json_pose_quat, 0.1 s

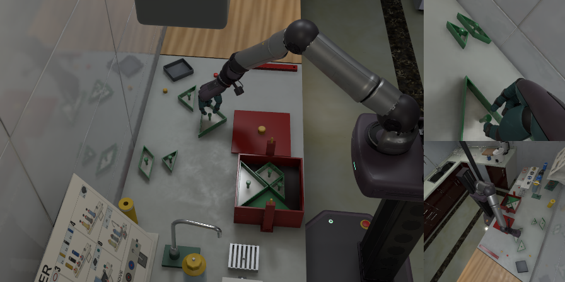R 631 -249 50, 0 0 -100, 95 30 0, 10, tips 15 29 124, 15 65 125, 7 44 74, -10 40 66, -21 39 59. Base. Camera 482 1001 1363, 7 -64 -76, -99 -11 0
{"arm": {"position": [0.631, -0.249, 0.050], "rotation": [0.002, -0.590, -0.807, -0.001], "gripper": 0.010, "thumb": [0.015, 0.029, 0.124], "index": [0.015, 0.065, 0.125], "middle": [0.007, 0.044, 0.074], "ring": [-0.010, 0.040, 0.066], "little": [-0.021, 0.039, 0.059]}, "base": [0.000, 0.000, 0.000]}

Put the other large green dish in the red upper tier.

{"arm": {"position": [0.631, -0.249, 0.037], "rotation": [-0.001, -0.590, -0.807, 0.002], "gripper": 0.003, "thumb": [0.015, 0.034, 0.124], "index": [0.015, 0.060, 0.125], "middle": [0.006, 0.044, 0.073]}}
